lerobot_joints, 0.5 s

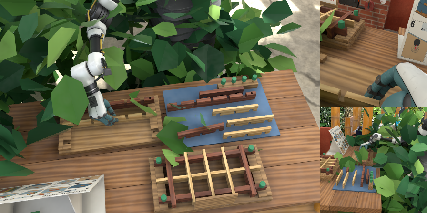R joints 19 50 77 67 -56 10, 534 -504 59, 16 42 -89, 96 -28 4, 5, tips 15 36 124, 24 55 125, 7 56 126, -10 43 56, -22 41 51. Torso joints 349. Base. Camera 1240 -499 1172, -53 14 -84, 31 95 -4
{"j1.pos": 18.9, "j2.pos": 49.6, "j3.pos": 77.1, "j4.pos": 67.4, "j5.pos": -55.9, "j6.pos": 9.7, "grip.pos": 5, "thumb_x.pos": 14.6, "thumb_y.pos": 35.7, "thumb_z.pos": 124.1, "index_x.pos": 24.1, "index_y.pos": 55.2, "index_z.pos": 125.4, "middle_x.pos": 7.0, "middle_y.pos": 55.8, "middle_z.pos": 125.5, "ring_x.pos": -10.4, "ring_y.pos": 43.1, "ring_z.pos": 55.7, "little_x.pos": -21.9, "little_y.pos": 41.4, "little_z.pos": 51.1, "t1.pos": 348.6, "forward.pos": 0.0, "left.pos": 0.0, "turn_left.pos": 0.0}

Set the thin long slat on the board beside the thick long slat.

{"j1.pos": 19.0, "j2.pos": 49.5, "j3.pos": 76.7, "j4.pos": 67.6, "j5.pos": -55.9, "j6.pos": 9.3, "grip.pos": 12, "thumb_x.pos": 14.9, "thumb_y.pos": 31.2, "thumb_z.pos": 124.3, "index_x.pos": 24.5, "index_y.pos": 59.8, "index_z.pos": 125.7, "middle_x.pos": 6.9, "middle_y.pos": 60.6, "middle_z.pos": 125.9, "ring_x.pos": -10.7, "ring_y.pos": 42.6, "ring_z.pos": 55.9, "little_x.pos": -21.2, "little_y.pos": 40.6, "little_z.pos": 51.9, "t1.pos": 348.6, "forward.pos": 0.0, "left.pos": 0.0, "turn_left.pos": 0.0}
